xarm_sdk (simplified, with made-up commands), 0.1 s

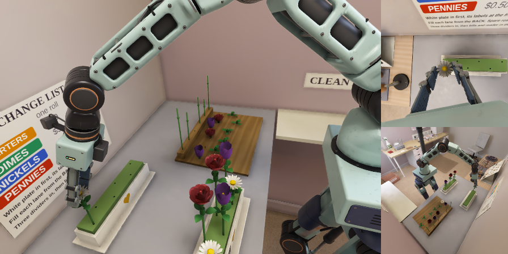R 671 263 202, 36 11 -93, 28 -96 0, 46. Base. Camera 252 527 615, 32 -78 -54, -94 -33 -8
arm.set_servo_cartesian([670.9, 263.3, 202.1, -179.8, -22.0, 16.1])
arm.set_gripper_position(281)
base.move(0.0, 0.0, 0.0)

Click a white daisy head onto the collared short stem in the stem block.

arm.set_servo_cartesian([670.0, 263.7, 192.1, -179.9, -21.6, 16.2])
arm.set_gripper_position(141)
base.move(-0.2, -0.1, 0.0)
